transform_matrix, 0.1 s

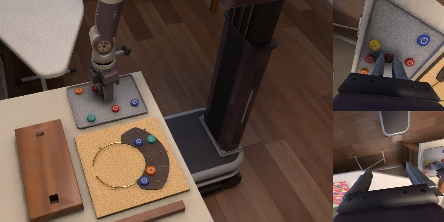R 318 -146 234, 0 0 -100, 0 100 0, 94. L 455 145 19, 0 0 -100, -25 97 0, 24. Base. Camera 639 991 924, -29 -60 -75, -93 36 7
right matrix: -1.000 0.000 -0.002 0.318 0.000 1.000 0.000 -0.146 0.002 0.000 -1.000 0.234; gripper: 0.094
left matrix: -0.969 -0.248 0.004 0.455 -0.248 0.969 -0.001 0.145 -0.004 -0.002 -1.000 0.019; gripper: 0.024
base: 0.000 0.000 0.000

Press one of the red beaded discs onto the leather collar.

right matrix: -1.000 0.000 -0.003 0.318 0.000 1.000 0.000 -0.146 0.003 0.000 -1.000 0.234
left matrix: -0.969 -0.248 0.006 0.455 -0.248 0.969 -0.002 0.145 -0.006 -0.003 -1.000 0.024; gripper: 0.000
base: 0.000 0.000 -0.001
